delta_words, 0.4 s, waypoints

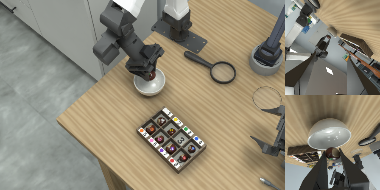R -25 1016 673, 56 77 -29, 53 -7 84, 32. L 275 976 475, -79 27 55, -39 48 -79, 75. Camera 1093, -4 86 51, 100 4 0

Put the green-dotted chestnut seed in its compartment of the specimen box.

R right 41 up 6 near 80 tipnear 3 cw 26 tipleft 1 close 2 L right 0
